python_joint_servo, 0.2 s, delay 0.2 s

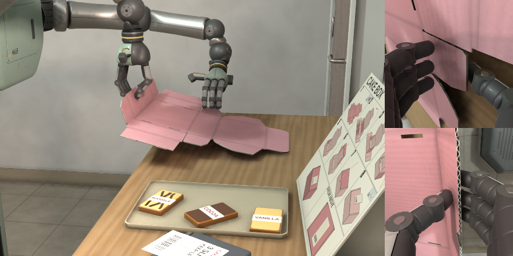R joints 124 16 -112 106 -70 27 -4, 489 -50 145, 1 -1 -100, -100 -2 -1, 0, tips 0 -3 144, 23 12 146, 0 13 145, -23 12 147. L joints 84 34 -91 51 -65 46 25, 676 164 50, -1 -77 -64, 0 64 -77, 31, tips 0 25 145, 23 -24 146, 0 -24 146, -23 -24 146. Torso joints 683. Base. Camera 914 -1470 508, -18 94 -30, 98 18 -2
right.servo_j([2.168, 0.283, -1.962, 1.842, -1.226, 0.476, -0.062])
right.gripper.move(0.000)
right.move_thumb(0.000, -0.003, 0.144)
right.move_index(0.023, 0.012, 0.146)
right.move_middle(0.000, 0.013, 0.145)
right.move_ring(-0.023, 0.012, 0.147)
left.servo_j([1.471, 0.595, -1.590, 0.898, -1.129, 0.805, 0.435])
left.gripper.move(0.031)
left.move_thumb(0.000, 0.025, 0.145)
left.move_index(0.023, -0.024, 0.146)
left.move_middle(0.000, -0.024, 0.146)
left.move_ring(-0.023, -0.024, 0.146)
torso.move(0.683)
base.move(0.000, 0.000, 0.000)

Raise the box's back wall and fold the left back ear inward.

right.servo_j([2.167, 0.283, -1.962, 1.841, -1.226, 0.476, -0.063])
right.move_thumb(0.000, 0.013, 0.135)
right.move_index(0.023, 0.000, 0.141)
right.move_middle(0.000, 0.006, 0.143)
right.move_ring(-0.023, 0.002, 0.142)
left.servo_j([1.472, 0.596, -1.590, 0.898, -1.129, 0.805, 0.434])
left.gripper.move(0.019)
left.move_thumb(0.000, 0.018, 0.145)
left.move_index(0.023, -0.018, 0.146)
left.move_middle(0.000, -0.018, 0.146)
left.move_ring(-0.023, -0.018, 0.146)
